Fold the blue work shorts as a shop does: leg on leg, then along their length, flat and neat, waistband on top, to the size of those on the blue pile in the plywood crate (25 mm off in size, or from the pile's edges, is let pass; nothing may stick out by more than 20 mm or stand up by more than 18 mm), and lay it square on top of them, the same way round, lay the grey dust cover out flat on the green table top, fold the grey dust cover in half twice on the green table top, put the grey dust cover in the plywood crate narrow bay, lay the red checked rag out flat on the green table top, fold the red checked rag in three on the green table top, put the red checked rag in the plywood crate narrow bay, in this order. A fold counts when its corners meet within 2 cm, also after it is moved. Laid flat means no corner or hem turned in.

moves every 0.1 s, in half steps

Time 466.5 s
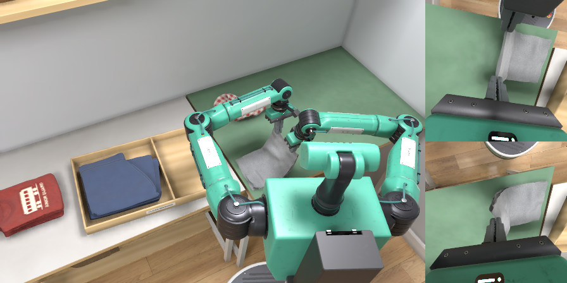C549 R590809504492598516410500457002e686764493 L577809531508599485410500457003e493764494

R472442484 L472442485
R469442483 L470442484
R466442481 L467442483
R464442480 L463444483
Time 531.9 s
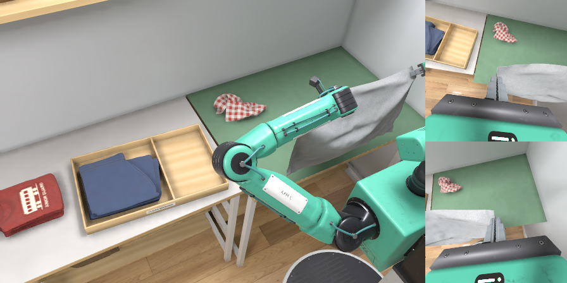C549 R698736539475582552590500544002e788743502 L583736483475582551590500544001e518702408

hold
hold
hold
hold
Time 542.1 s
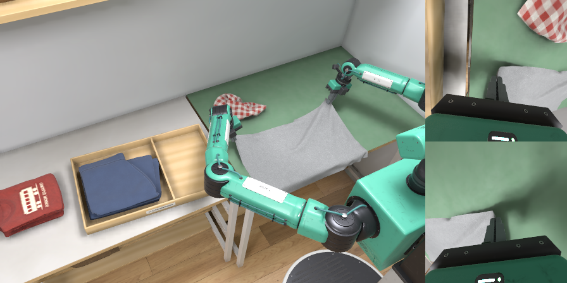C549 R653830596476597491590526536002e734767537 L532830537529594518585466541001e511763436

R503490497 L500490496
R501494497500498500500
hold
hold
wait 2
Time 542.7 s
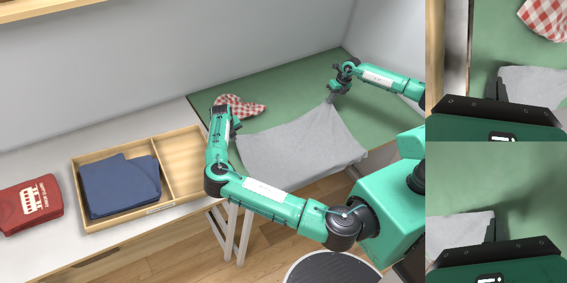C549 R653830596476597491589525537002e735766537 L531830537530594518585466541001e511762435

R503498501 L500500500
R502500504 L498502501
R502504506 L494504502
R503506507 L493506505
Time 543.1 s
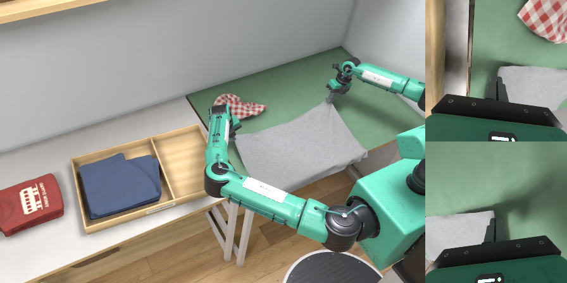C549 R654830597476597491589525537002e734767537 L531831538530594518585466541001e511763436

R504506509 L495506504
R503506507 L495506504
R502504506 L494504502
R502502504
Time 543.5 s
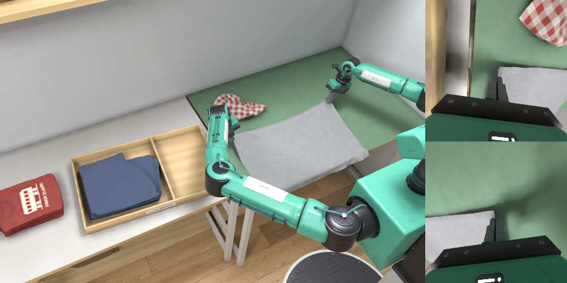C549 R654832599476597491589526537002e733768537 L530832539530594518585466541001e512764437

L499500498
hold
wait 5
R502502499 L500502500
R500508500 L500508500
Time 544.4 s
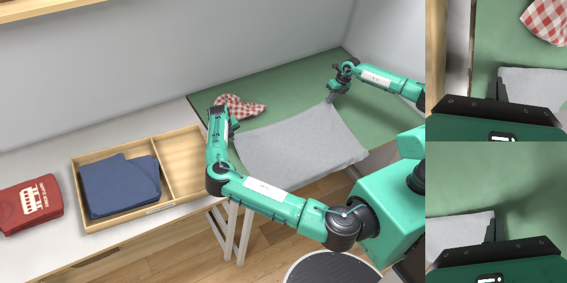C549 R654833599476597491589526537002e732768538 L529833539530594518585466541001e512764437

R497516503 L499514503
R495520504501498502500 L498520505
R496522506 L499522507
R498522505 L498522505e512510519
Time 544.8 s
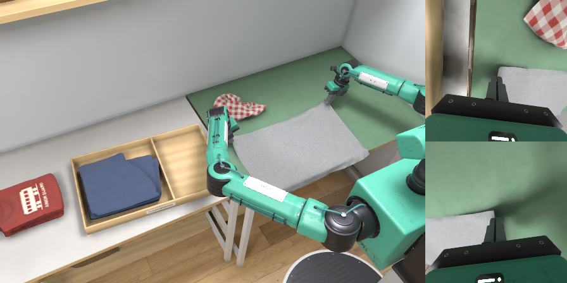C549 R654837601476597491589526538002e730770538 L529837540530594518585466541001e514767439

R497522503 L497520503
R496520502502498499500 L499516503
R498512501 L501512502
R498506501 L499508503
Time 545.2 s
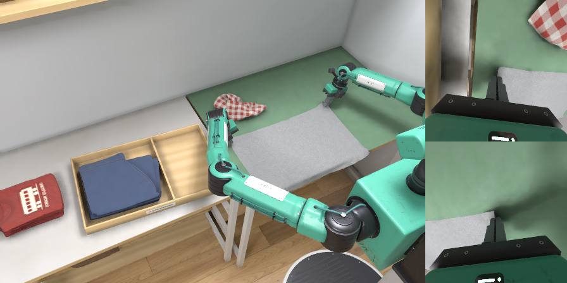C549 R653841601476597491588526539002e728772538 L528841541530594517585466541001e515768440

R500502500
hold
hold
hold
L499502498500500500512
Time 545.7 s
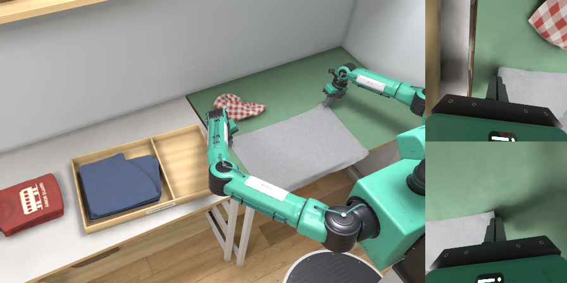C549 R653842601476597491588526539002e728772538 L528841541530594518585465540003e515768441

L497500497
L496496495
L493492494
L491490493
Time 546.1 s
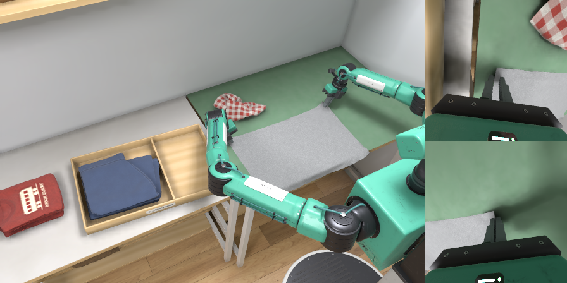C549 R653841601476597491588526539002e728772538 L527841541530594517585466540013e515768440

L488488492501500502507
L492476490499500503500
L497462488499500503510
L504448483498500505500
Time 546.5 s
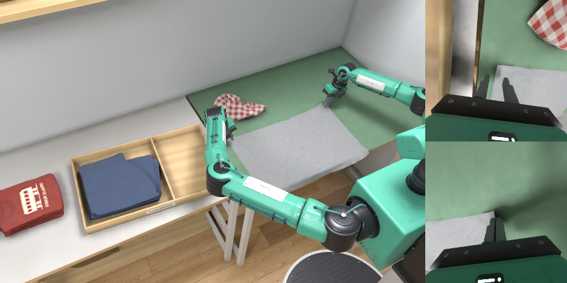C549 R653842602476597491588526539002e728772538 L526835539528594517585467541030e513766438

L508444473498500510500
L521446461499500513500
L530456451500500515500
L540462440500498515500
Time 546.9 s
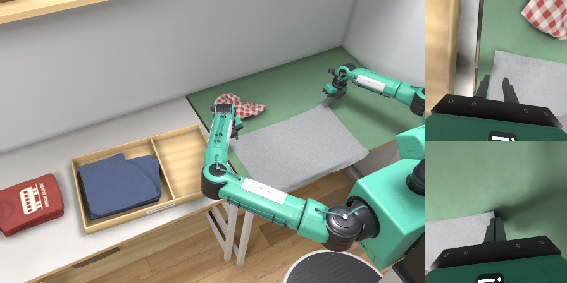C549 R653842601476597491588526539002e728772538 L529826532520597516588475541030e509759431

L549468434501498513503
L554472428501500513500
L559476424499500513500
L562480425500498515500
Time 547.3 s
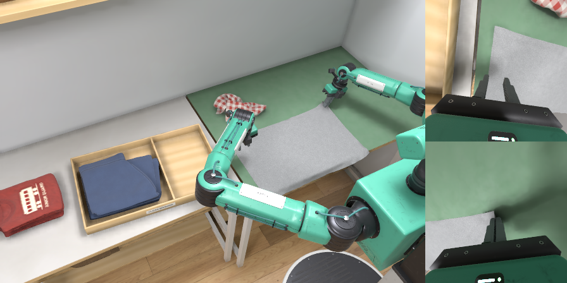C549 R653841601476597491588526539002e728772538 L542820516509598517589485542033e504753422

L562486429499498513500e495460483
L561490434498500512500e499460492
L559494439498500510500e502476499
L561500444497500508500e503494507
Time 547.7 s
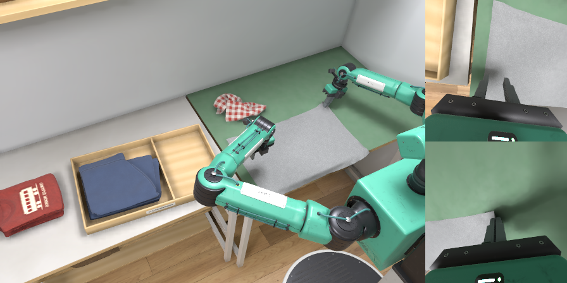C549 R653842601476597491588526539002e728772538 L555818503500599517590493543033e504747418

R500498500 L566498449496500506500e507494517
L571498453495500504500e511492526
L572500455495500504500e514494533
L568498461495500504500
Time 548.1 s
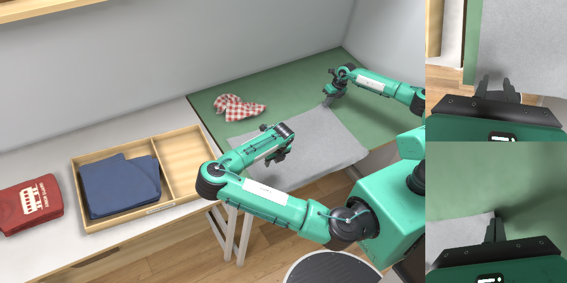C549 R653842602476597491588526539002e728773538 L569818494496599514590497543033e505745423

L560498467497500503500
L548500474497500503500
L534498482
L518498491
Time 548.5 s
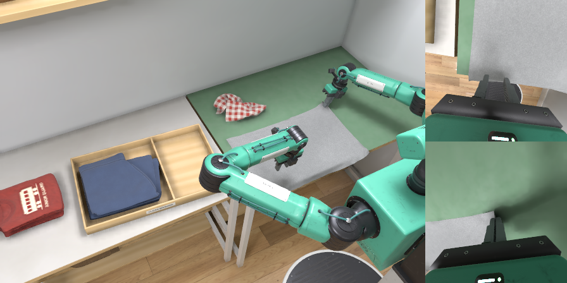C549 R653842602476597491588526539002e727772538 L578818490494599512590500543033e508744429

hold
hold
hold
L517502504
L535504511
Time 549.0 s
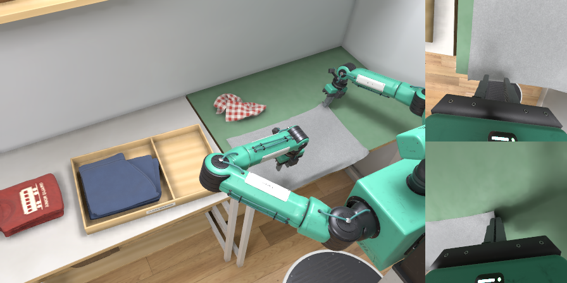C549 R653842602476597491588526539002e728772538 L579818490494599512590500543033e509745431

L559508523497500499500e536502567
L578510531495500498500e551502583
L589512532e560506588
L588514531497500499500e562514582
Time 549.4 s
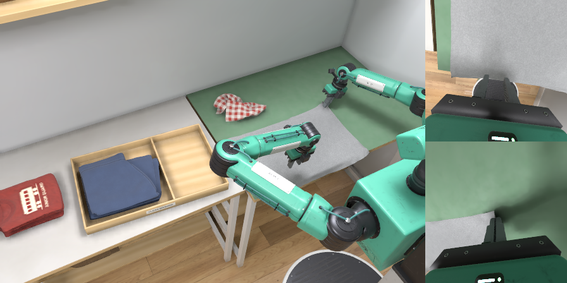C549 R653842602476597491588525539002e728773538 L594821496495599510590500543033e518745446

L589508532497500497500e565514579
L588514531497500497500e567518574
L587514531497500497500e570518569
Re492502501 L588512531497500497503e574518563
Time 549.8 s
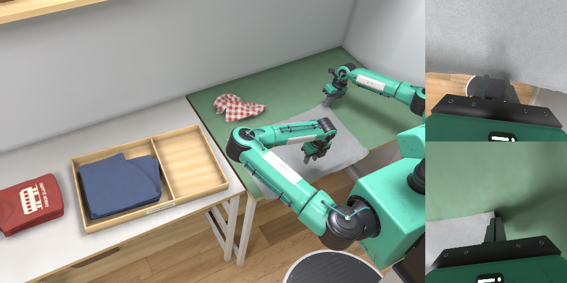C549 R653842602476597491588526539002e727771538 L612824503496600507590500543033e533748462

L587512531497500497500e573518556
L586514529497500497500
L585508532
L586512529497500497500
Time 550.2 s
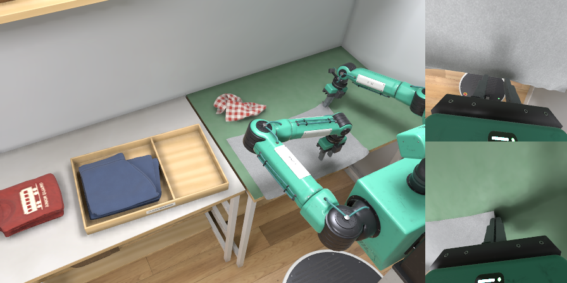C549 R653842602476597491588526539002e728772538 L631827510498600504590500544036e549752473

L587512531497500497500
L587512531497500497500e583520537
L579510528e578514531
L566508524499500498500e568516524
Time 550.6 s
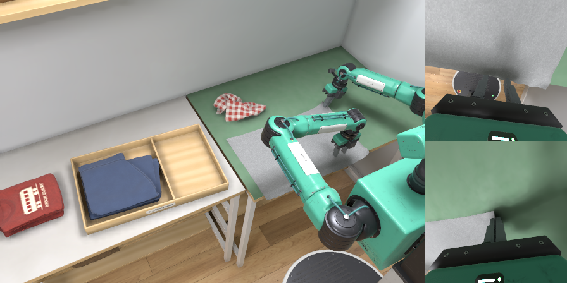C549 R653842602476597491588526539002e728772538 L646829517499600501590500544036e566755481

L551506518499500498500e552516515
L535502511499500498500
L517500504
L504500500
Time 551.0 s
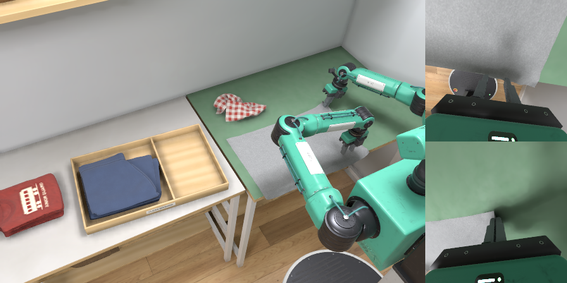C549 R653842602476597491588526539002e728772538 L657831521500600500590500544036e574758483

hold
hold
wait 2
R496496495 B500499500
R493496494 B500497500
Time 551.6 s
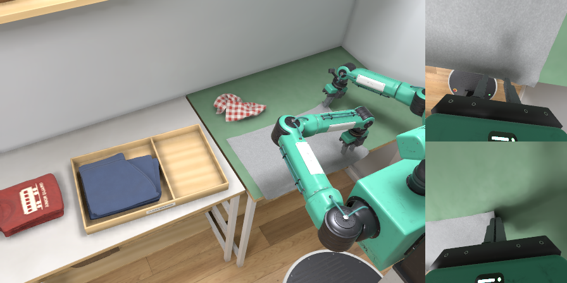C549 R653842602476597491588526539002e728773538 L657831521500600500590500544036e574758484

R490498491 B500495500
R488498492 B500493500
R483498490 B500491500
R480496489 B500490500
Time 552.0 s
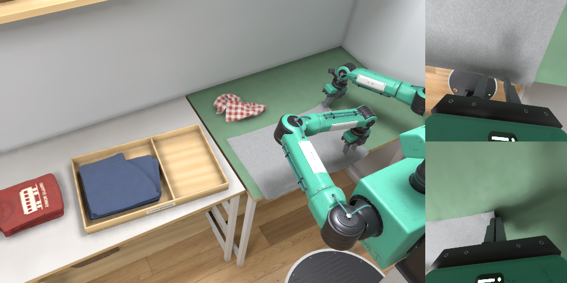C549 R653842601476597491588526539002e729773539 L660831522500600500590500544036e576758485

R479498487 B500489500
R477496486 B500487500
R474496485 B500486501
R472498485 B500485501
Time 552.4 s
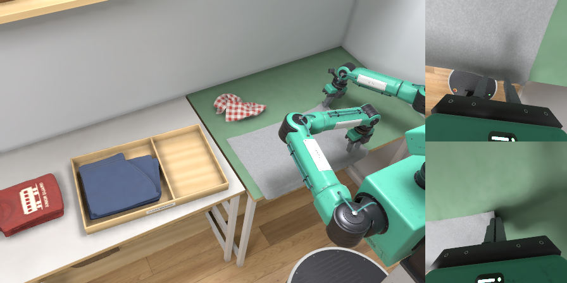C549 R653842601476597491588526539002e732773542 L664831525500600500590500544036e581758487

R469498483 B500484500
R469498483 B500484500
R469496483 B500483500
R469496483 B500483500
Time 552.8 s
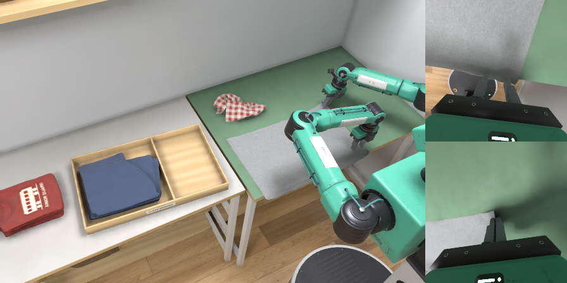C549 R652842601476597491588525539002e734773545 L670831528500600500590500544036e587758490

R469496483 B500483500
R469498483 B500483500
R469498483e475496502 B500483500
R472498484 B501484500
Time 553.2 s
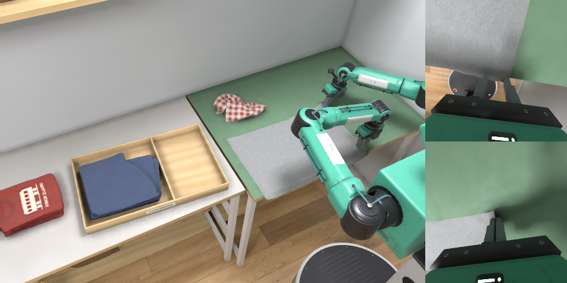C549 R653842601476597491588525539002e737773549 L677831531500600500590500544036e593757493

R472496485 B501485501
R474498485 B500486501
R477498486 B499488500
R479496487 B500489500
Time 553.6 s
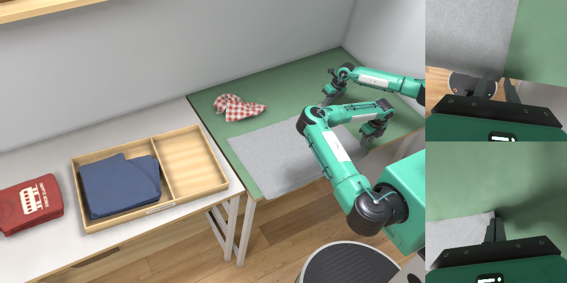C549 R652842601476597491588526539002e739772551 L682831533500600500590500544036e599757495

R482496488 B500490500
R484498492 B500492500
R488500492 B500494500
R491496493 B500495500
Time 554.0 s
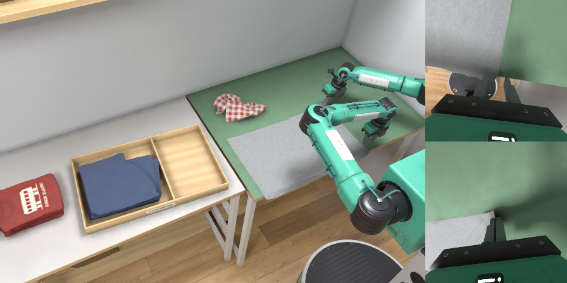C549 R652842601476597491588526539002e740772553 L685831535500600500590500544036e602757497

R493496494
hold
hold
hold
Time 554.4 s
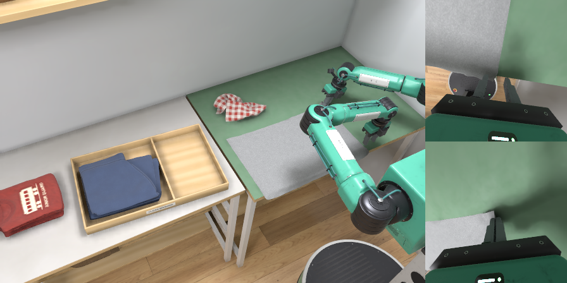C549 R652842601476597491588525539002e740772553 L685831535500600500590500544036e602757497

L498504501
L498510505
L498520510
L496526512
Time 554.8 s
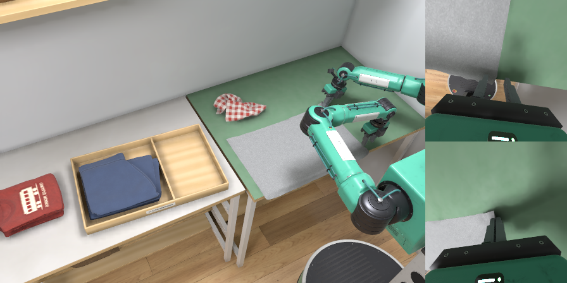C549 R652842601476597491588526539002e740772553 L685834537500600500590500544036e603759497

L496532510
L496532506
L498528501
L499524498
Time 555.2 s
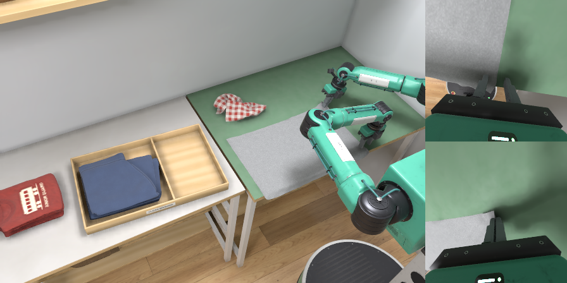C549 R652842601476597491588526539002e740772553 L684841538500600500590500544036e604763497

L499518498
L499512498
hold
L498502496
hold
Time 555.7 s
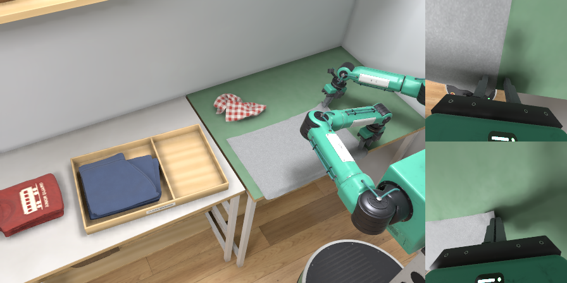C549 R652842601476597491588526539002e740772553 L684843538500600500590500544037e604765497

hold
L499502498
L499504498
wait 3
L498504496499502498494
L497504497
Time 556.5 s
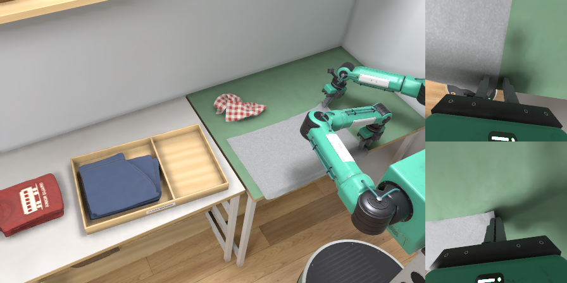C549 R652842601476597491588526539002e740772553 L684843538500600500590500543031e604765497

L497504497500500500495
L496504495
L496504495502500499495
L494504496
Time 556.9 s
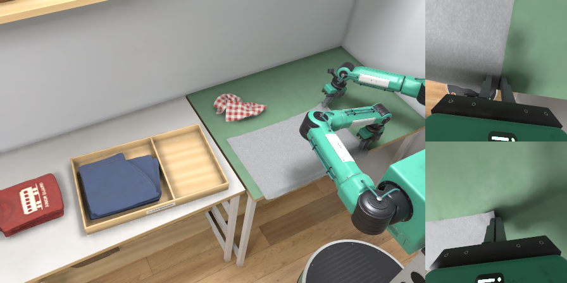C549 R652842601476597491588526539002e740773553 L683843538500600500590500543021e603765497

L496504495499500498494
L493504494
L493504494500500500495
L493504494500500500500
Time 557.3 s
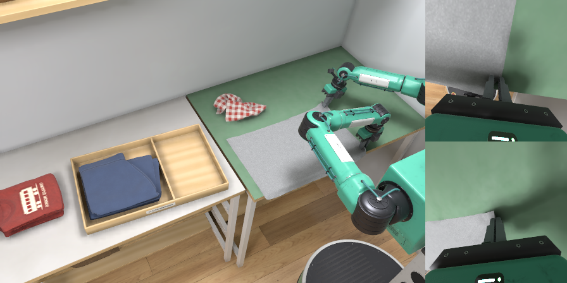C549 R652842601476597491588526539002e740772553 L682843537500600500590500543010e602765497

L493504494500500500497
L493504494
L493504494500500500495
L491504495e497498499
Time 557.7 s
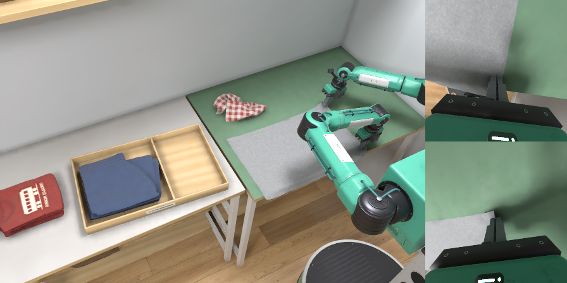C549 R652842601476597491588526539002e740772553 L682843537500600501590499543002e601765496

L493504494
L493504494
hold
hold
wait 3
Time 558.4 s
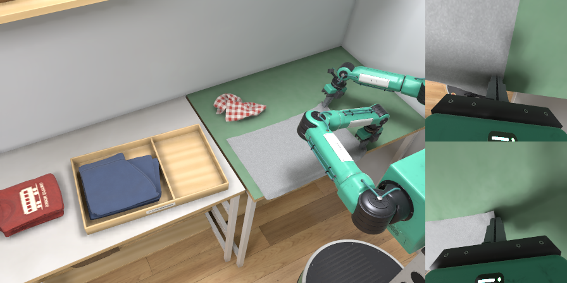C549 R652842601476597491588526539002e740772553 L681843537501600501590499543002e601764496

R497494497501500497500 L491496493
R491488495502500495500 L485486491
R483480490502500495500 L480472489
R477472486504500494500 L475462487
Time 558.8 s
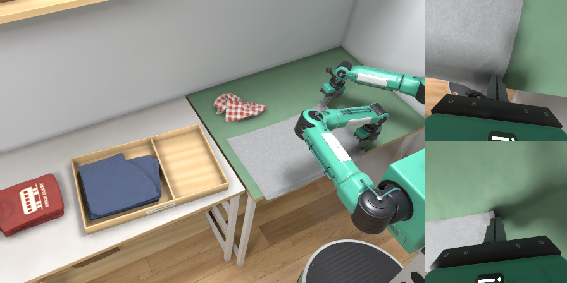C549 R650839600479597492589522539002e738771553 L678839535500600500590500543002e598763496

R472468485505498496500 L472460485
R470468484505498496500 L472460484
R469468483503498497500 L470462484
R466466481505498496500 L467462483
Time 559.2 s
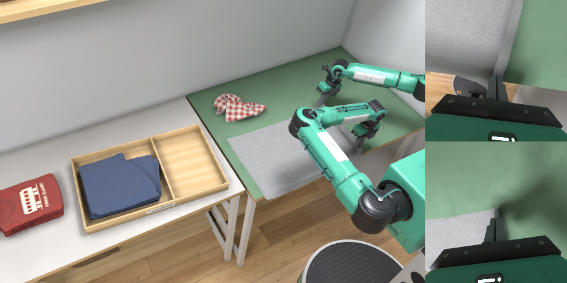C549 R644833598482598495589518541002e734767554 L672832532500600500590500543002e591758494

R464464480505498496500 L466464481
R463464479505498496500 L466466481
R466466480503498497500 L467474483e470478486
R468472481503498497500 L470478484
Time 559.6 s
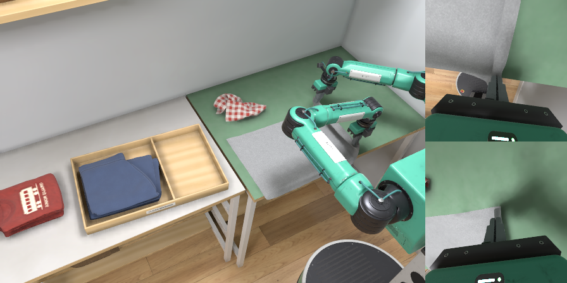C549 R636826594485599497589515543002e728763554 L665825529500600501590499543002e584753491

R474476485 L477482486
R480480489502498499500 L483488490
hold
R498496496
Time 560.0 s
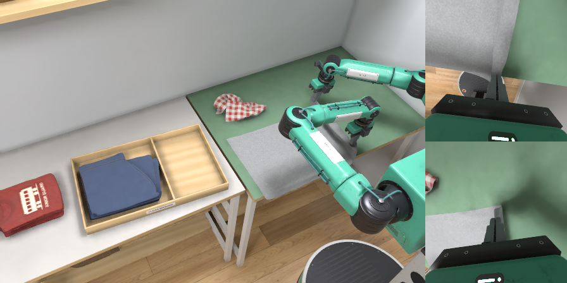C549 R633823592486599498589513544002e725761553 L662823528500600500590500543002e580751489

L501498497
hold
hold
hold
R498498496
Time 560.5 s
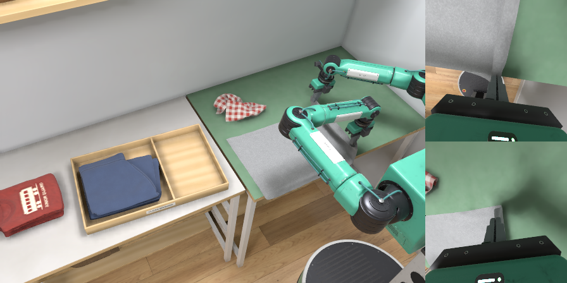C549 R633823592486599498589513544002e725761553 L663823528500600500590500543002e580751489

hold
hold
L499498498
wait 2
R491490493501500497500 L491490495
R482480488500500496500 L483480490
R466466481501500493500 L470468484
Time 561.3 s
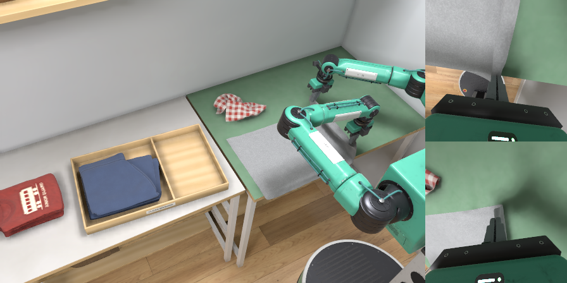C549 R630821591488599498589512543002e722760553 L660821527500600500590500543002e579750488

R459456478501500493500 L463460479
R453452474501500493500 L458454476498500501500
R453454474501500491500 L456454477
R453452476502500490500 L457454479
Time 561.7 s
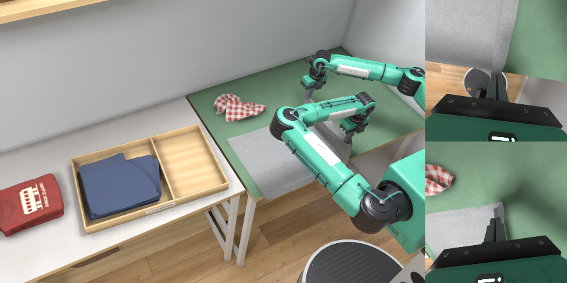C549 R621812586494600499590506543002e711754551 L652812522500600500590500543002e571745482

R455454475502500490500 L456454477e462472466
R454452473501500493500 L456452477e461470464
R454454472501500493500 L456452477
R454450473 L456452477
